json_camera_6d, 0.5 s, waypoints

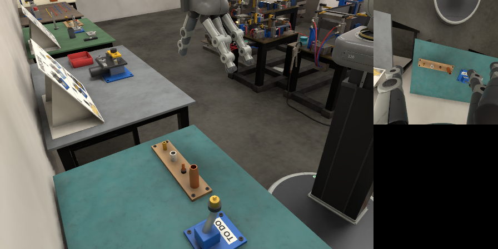R 47 -181 714, 6 83 55, 64 40 -66, 152, tips 0 -93 176, 30 123 158, 0 90 178, -30 123 158. Camera 561, -6 -83 -55
{"arm": {"position": [0.047, -0.181, 0.714], "rotation": [0.770, -0.390, 0.505, 0.635, 0.397, -0.663], "gripper": 0.152, "thumb": [0.000, -0.093, 0.176], "index": [0.030, 0.123, 0.158], "middle": [0.000, 0.090, 0.178], "ring": [-0.030, 0.123, 0.158]}}

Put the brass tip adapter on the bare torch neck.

{"arm": {"position": [0.030, -0.166, 0.723], "rotation": [0.812, -0.362, 0.458, 0.581, 0.423, -0.696], "gripper": 0.130, "thumb": [0.000, -0.077, 0.176], "index": [0.030, 0.125, 0.157], "middle": [0.000, 0.074, 0.178], "ring": [-0.030, 0.125, 0.157]}}
